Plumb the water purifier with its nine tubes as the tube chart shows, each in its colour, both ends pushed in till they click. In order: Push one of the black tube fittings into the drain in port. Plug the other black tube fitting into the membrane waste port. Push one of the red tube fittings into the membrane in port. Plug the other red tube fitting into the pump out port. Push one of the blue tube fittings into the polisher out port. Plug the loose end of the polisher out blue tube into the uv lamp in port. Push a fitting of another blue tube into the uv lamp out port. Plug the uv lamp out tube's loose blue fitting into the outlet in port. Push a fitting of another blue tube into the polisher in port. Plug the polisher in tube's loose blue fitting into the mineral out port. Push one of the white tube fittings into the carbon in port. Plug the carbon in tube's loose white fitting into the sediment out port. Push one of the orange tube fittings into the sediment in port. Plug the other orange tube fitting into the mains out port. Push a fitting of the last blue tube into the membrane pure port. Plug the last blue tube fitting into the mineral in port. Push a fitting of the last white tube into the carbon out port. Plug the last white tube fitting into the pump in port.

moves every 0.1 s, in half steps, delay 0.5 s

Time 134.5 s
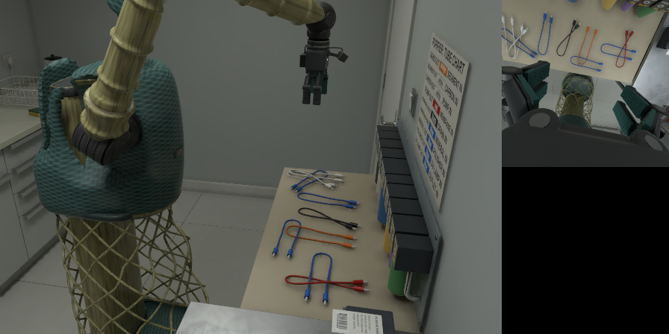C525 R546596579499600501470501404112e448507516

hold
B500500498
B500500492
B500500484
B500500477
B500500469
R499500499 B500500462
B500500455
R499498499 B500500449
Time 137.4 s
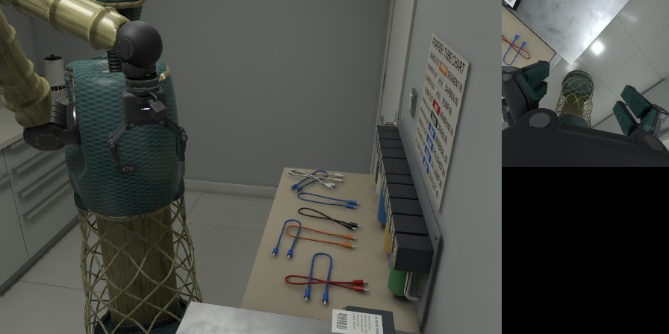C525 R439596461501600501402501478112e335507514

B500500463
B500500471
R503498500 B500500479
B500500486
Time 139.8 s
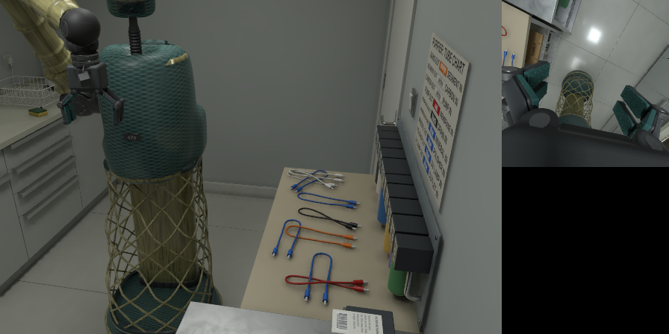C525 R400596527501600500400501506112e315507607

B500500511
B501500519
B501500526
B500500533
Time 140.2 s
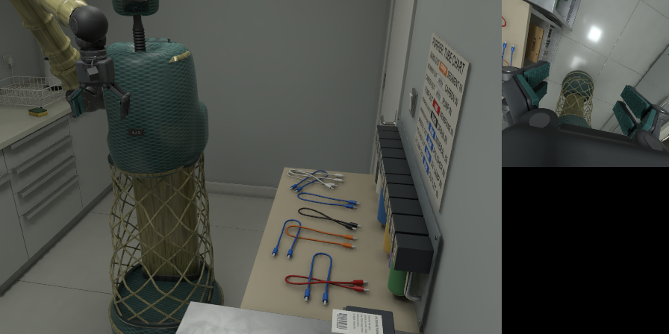C525 R400596535501600500400501506112e316507614

R501502499 B500500540
B500500546
R504498501 B500500551
R504500501 B500500557
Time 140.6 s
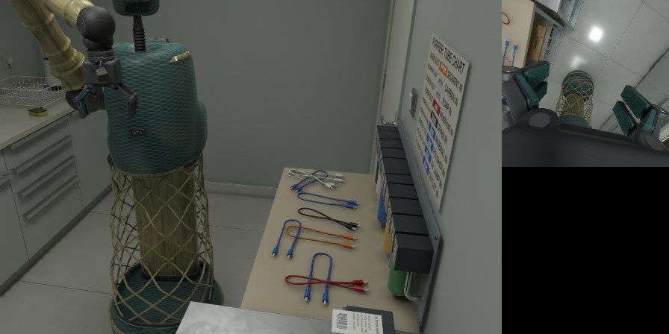C525 R409596535501600501400501501112e320507611

B500500562
B500500567
B500500571
B500500574
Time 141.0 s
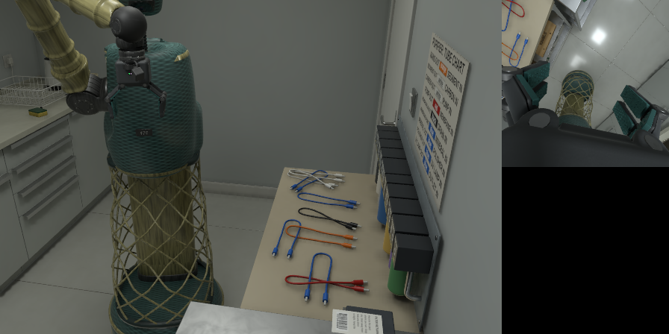C525 R427596538501600501401501489112e328507604

B500500577
R501500501 B500500580
B500500582
B500500582
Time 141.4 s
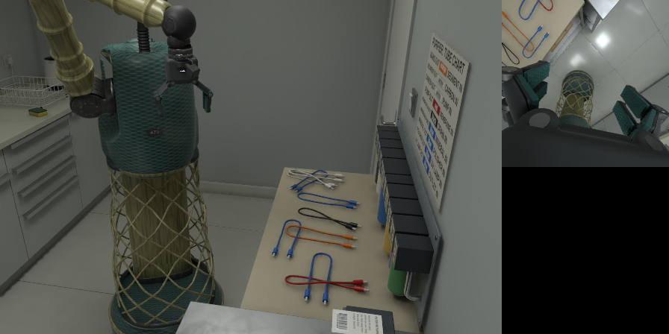C525 R457596547500600501405501470112e347507593

R501498501 B500500583
B500500583
B500500582
B500500580
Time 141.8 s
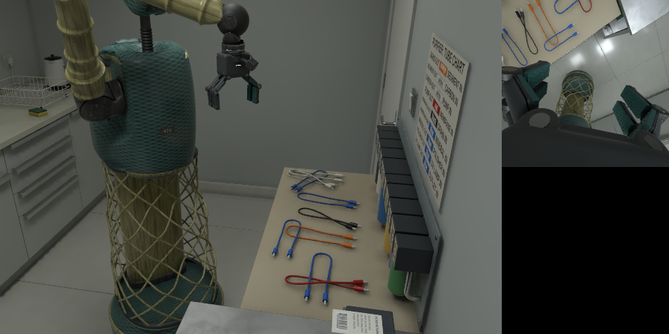C525 R490596566500600501415501448112e372507584

B500500579
B500500576
B500500573
B500500569
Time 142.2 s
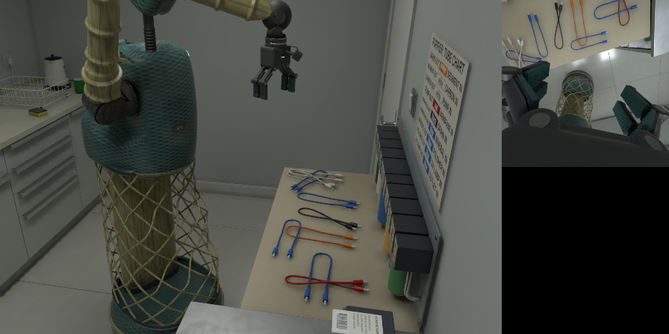C525 R519596595500600501431501428112e400507582

B500500565
R499500499 B500500560
B500500555
B500500549
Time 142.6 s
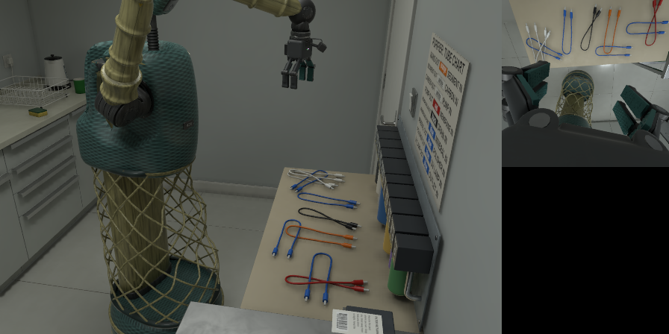C525 R541596631499600501452500412112e432507589

B500500542
B500500536
B500500530
R499500499 B500500523
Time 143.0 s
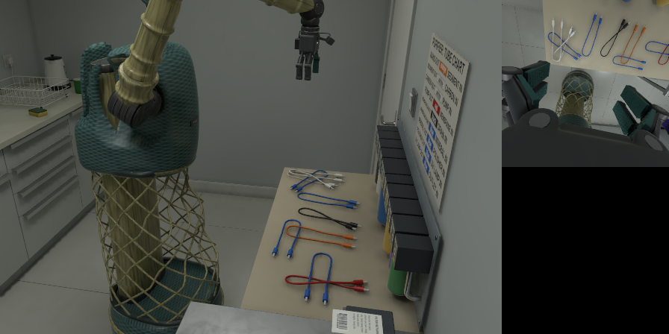C525 R549596656499600501467500405112e447507595

B500500516
R499498496 B500500509
hold
hold
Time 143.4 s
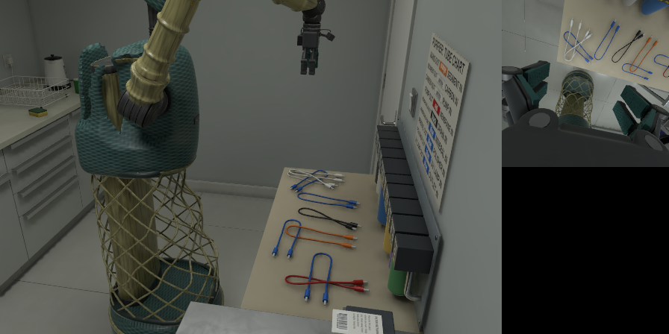C525 R553596676499600501479500402112e460507603

R499500501
hold
hold
hold
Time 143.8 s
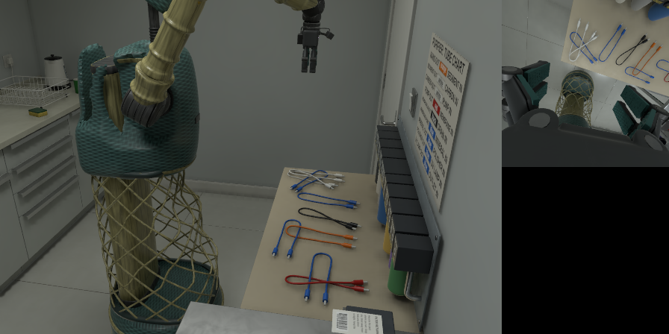C525 R553596682499600501484501401112e464507606

hold
R500508500e500508500
R500522500e500522500
R500536500e500536500
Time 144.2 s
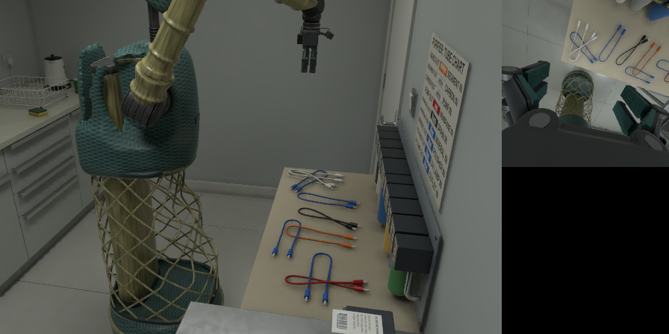C525 R553596682499600501484501401112e464507606

R500546500e501542501
R500552500e503544500
R500548503e503542500
R500540503e500540500
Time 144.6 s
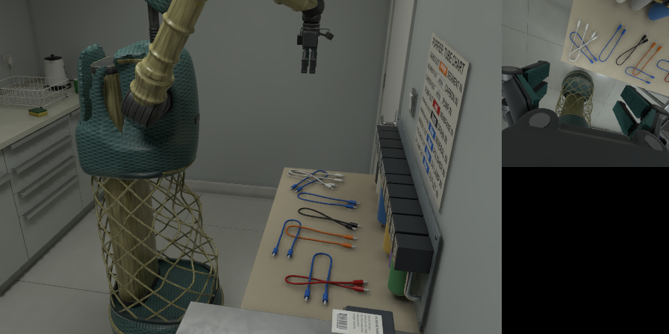C525 R553597682499600501483501401112e464508606

R500536500e499540501
R500540500e500540500
R500540500e500540500
R500532500e497538500
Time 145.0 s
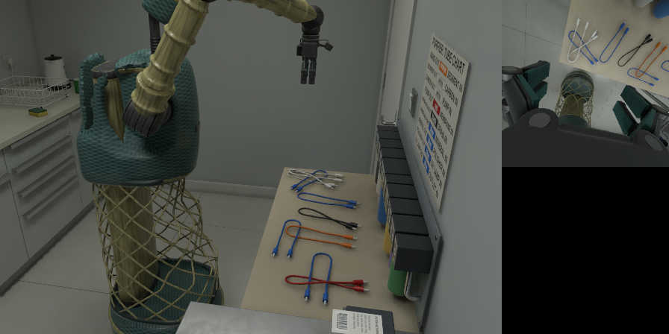C525 R553609682499600501483501401112e465519606

R499518501e496530499
R499504501
hold
hold
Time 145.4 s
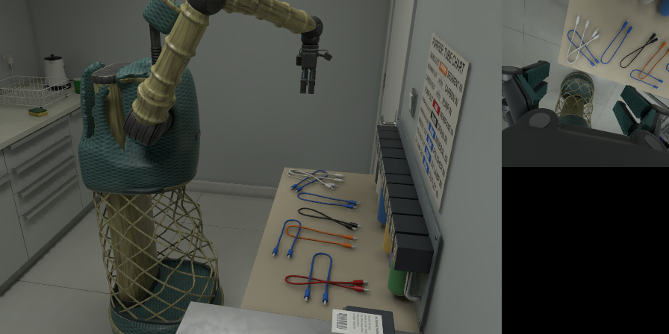C525 R553617682499600501483501401112e465525606

hold
hold
R507518479500502500460
R518538455500504500460
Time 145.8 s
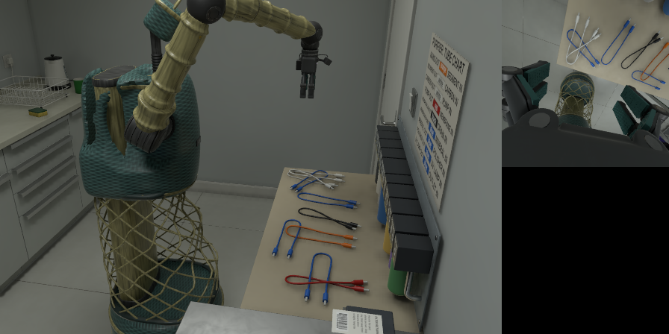C525 R553620682499600501483501401112e464532606

R525556434500506500460
R529564424500508500460e519526459
R531566423501508501473
R529566421499506501500
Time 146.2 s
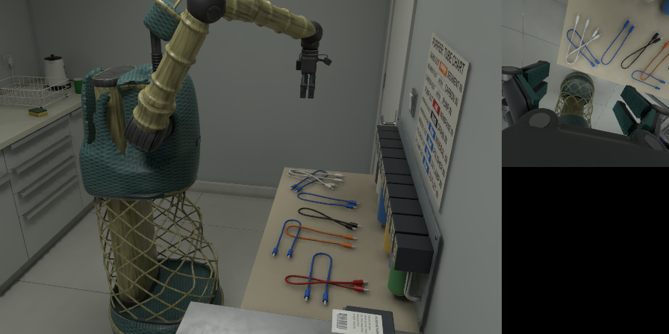C525 R553621681499600501483501401112e464531606

R529568421499506501500
R529566421500508500500e522530462
R529566421500508500500e523532461
R531566420500508500500e523532464
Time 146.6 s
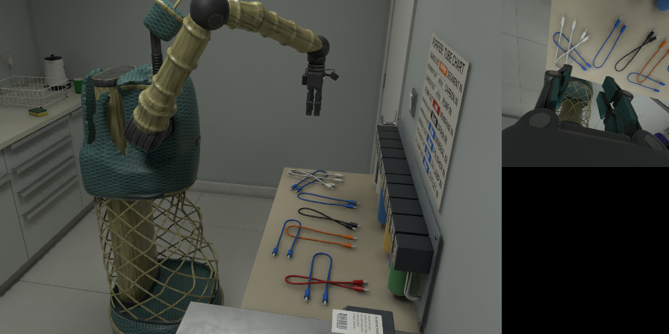C525 R559633667499600501478501402052e467535599

R531568423500508500500e524534468
R531566423497508500500e523536469
R529566421497506500500
R529566421500506500500
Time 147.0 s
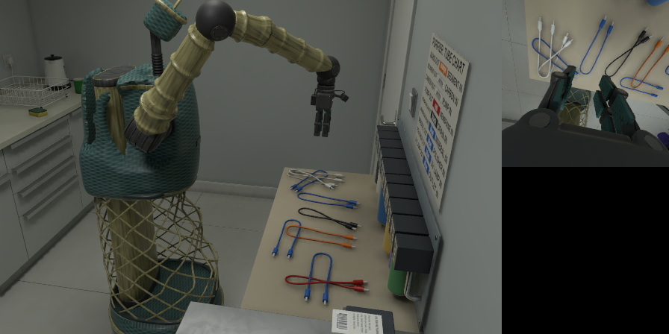C525 R566648649498600501473501404044e472542591

R531566423500508500500
R531566423500508500500e526542469
R531566423499508499500e524546468
R529568421499508499500e524548471
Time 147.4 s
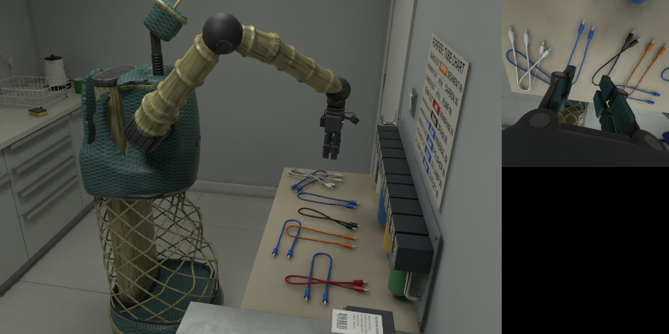C525 R573665629497600501467500406044e479552581

R526570427500506500500e526548475
R525570434500506500500e526548478
R516566459e524540485
R506554483499502499500e520528495
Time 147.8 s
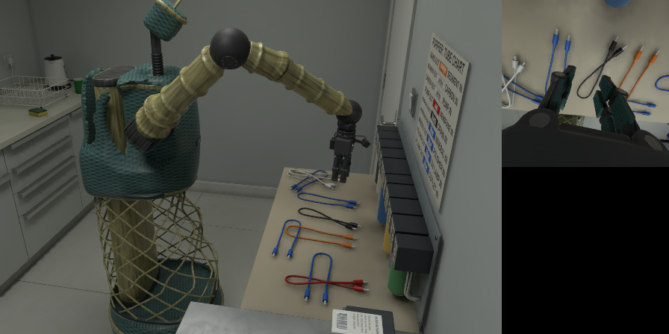C525 R579678614496600502462500408044e483559576

R500528497
R499508501
hold
hold
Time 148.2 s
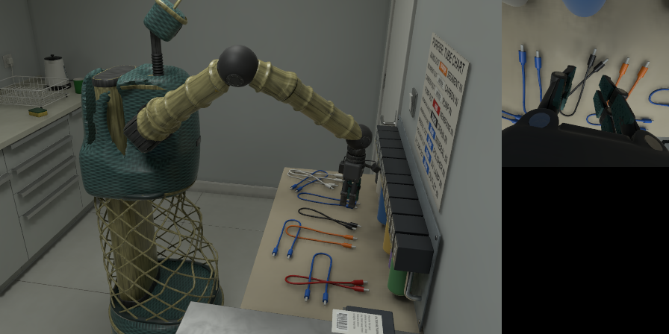C525 R585694598496600502457500410044e489570570

hold
hold
R500498503
R501498504
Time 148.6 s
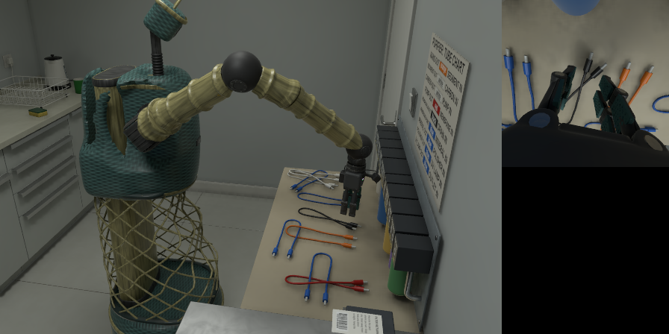C525 R585700597497600502457500410044e491574569

hold
hold
hold
R517506492496500490469
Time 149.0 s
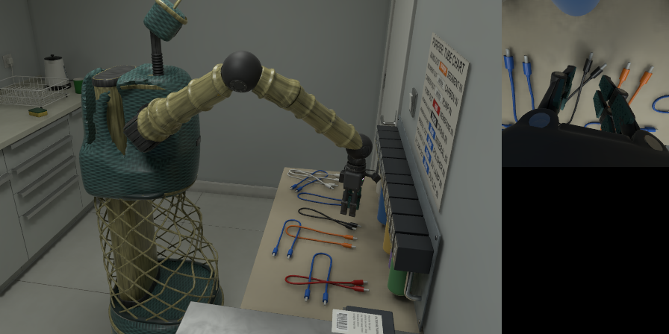C525 R585699597497600502457500410044e491574569

R537514483489502480500
R547518479486502474500
R547522479486502472500e514492531
R536528485490502479500
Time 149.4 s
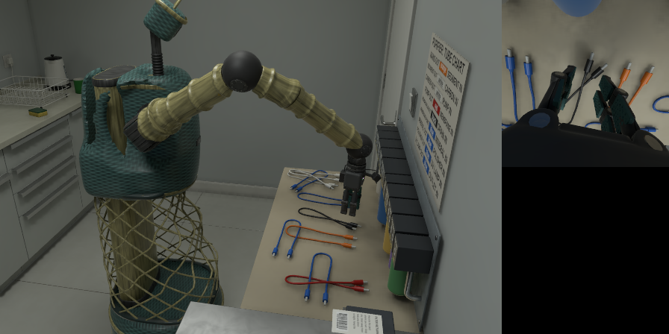C525 R586699598497600502457500410044e491574569

R523534489496500490500
R513532493
R507526496499500499500
R503522497
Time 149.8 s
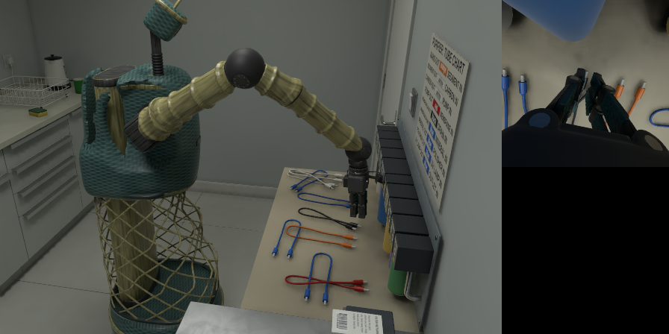C525 R594703594511599494456500410013e493572573

R503518500
R503512500
hold
hold
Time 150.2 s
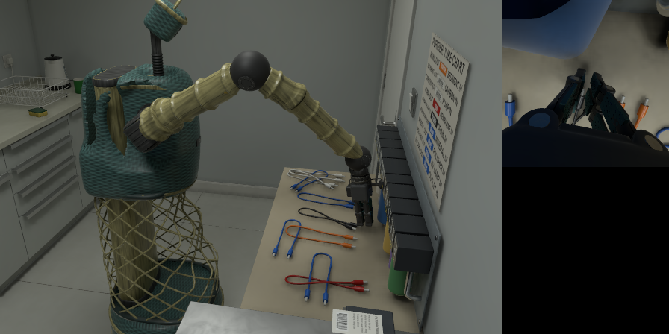C525 R598710592518598491455500410013e497575577

R499500501500500500487
hold
hold
hold
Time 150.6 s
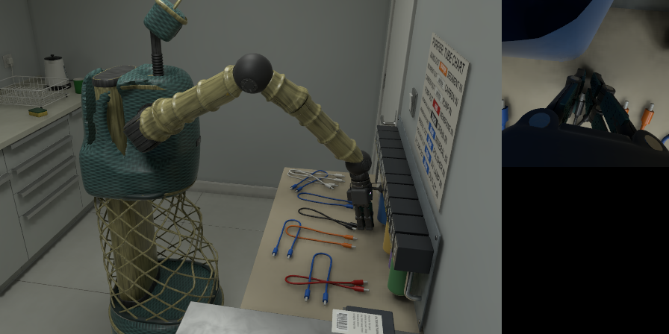C525 R599713591518598491455500410013e499577577

R500496500500502500500
R496480496500512500500
R487460490500524500500
R479454484500532500500e480462514
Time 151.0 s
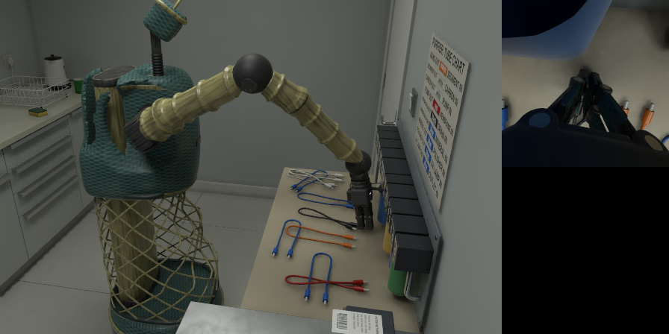C525 R599713591518598491455500411005e499577577

R473462478500534500500e481464513
R469480471500534500500e483470511
R462494464499534501500e486476508
R458500463499534501500
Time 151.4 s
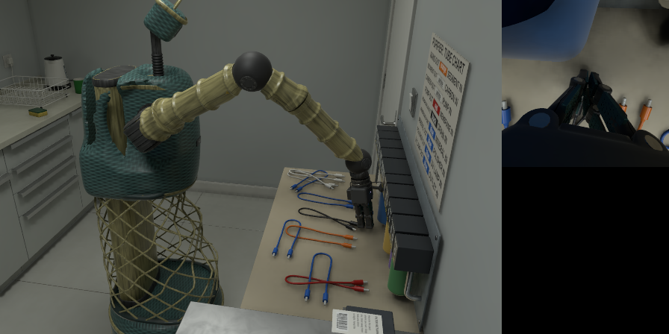C525 R598709590518598489447500415004e498573579

R459506464500532500500
R465518470500526500500
R473528476500516500500
R482536484500508500500
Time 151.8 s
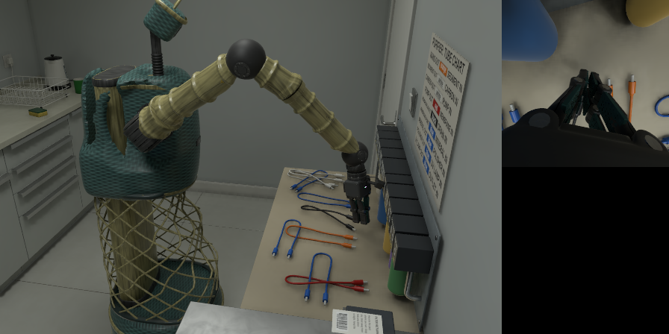C525 R592704585515598486429500429004e494567581

R489534491500502500510
R494520497
R496518496
hold
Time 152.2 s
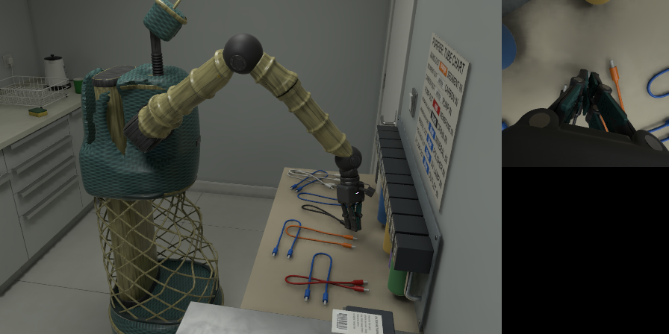C525 R583708577511598483415500447004e493564583

R500512500501502501500
R498490507506506503500
R493468515511512506527e475494469
R483452534517518509500e468488464
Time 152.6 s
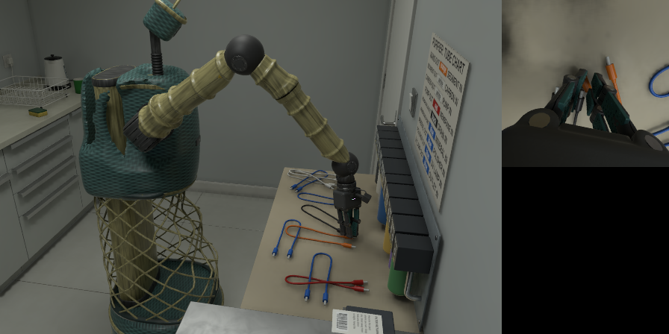C525 R581711576511598482415500448014e494565583

R474452551520522509500e469486471
R477468553518518507500
R481482544514512506500
R488494525508506503500
